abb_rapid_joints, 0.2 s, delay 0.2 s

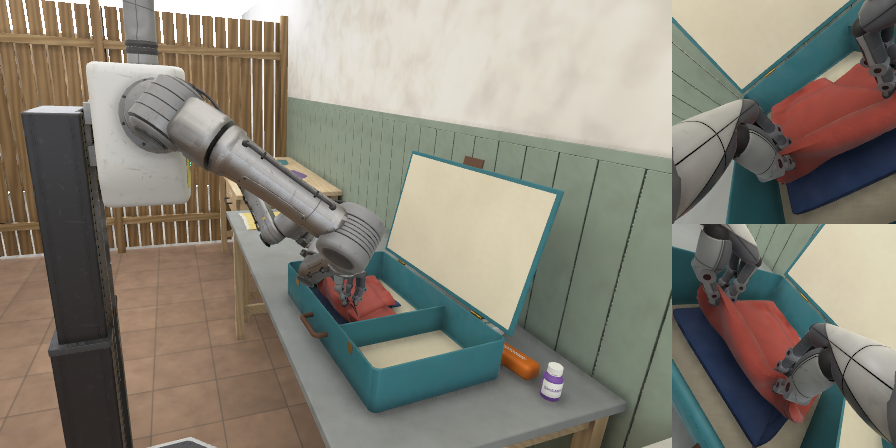R joints 51 35 -99 98 0 -51 93, 559 -24 86, 7 3 -100, 91 41 7, 3, tips 16 35 134, 25 54 136, 5 55 136, -11 51 130. L joints 42 44 -92 104 -2 -66 105, 560 152 86, 8 0 -100, -100 -4 -8, 2, tips 16 -34 134, 25 -52 135, 7 -53 136, -12 -53 133. Torso joints 909. Base. Camera 57 -1065 685, 38 87 -30, 92 -38 5
T_ROB_R: MoveAbsJ [51.3,34.8,-99.2,98.5,0.3,-51.4,93.3], vmax, fine, tool0;
T_ROB_R: g_MoveTo 3.2;
T_ROB_R: Set_thumb [16.0,35.0,134.3];
T_ROB_R: Set_index [25.5,54.2,135.8];
T_ROB_R: Set_middle [5.0,54.7,135.9];
T_ROB_R: Set_ring [-11.5,50.7,129.9];
T_ROB_L: MoveAbsJ [42.3,44.1,-91.8,104.3,-1.5,-66.1,104.9], vmax, fine, tool0;
T_ROB_L: g_MoveTo 2.2;
T_ROB_L: Set_thumb [15.8,-34.2,134.3];
T_ROB_L: Set_index [25.4,-51.9,135.0];
T_ROB_L: Set_middle [6.5,-53.1,136.2];
T_ROB_L: Set_ring [-11.8,-53.1,132.7];
Set_torso [908.5];
Set_base [0.0,0.0,0.0];

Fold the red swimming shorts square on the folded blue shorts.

T_ROB_R: MoveAbsJ [51.0,34.6,-99.3,98.1,0.0,-51.1,93.2], vmax, fine, tool0;
T_ROB_R: g_MoveTo 0.0;
T_ROB_R: Set_thumb [23.0,81.9,110.1];
T_ROB_R: Set_index [17.5,27.1,121.3];
T_ROB_R: Set_middle [5.6,39.3,126.9];
T_ROB_R: Set_ring [-11.2,46.7,127.9];
T_ROB_L: MoveAbsJ [41.9,44.1,-91.8,104.2,-1.9,-66.0,105.1], vmax, fine, tool0;
T_ROB_L: g_MoveTo 0.4;
T_ROB_L: Set_thumb [22.8,-82.0,109.3];
T_ROB_L: Set_index [16.6,-27.1,121.1];
T_ROB_L: Set_middle [5.0,-37.9,127.2];
T_ROB_L: Set_ring [-11.6,-50.9,131.7];
Set_base [0.0,0.1,0.0];
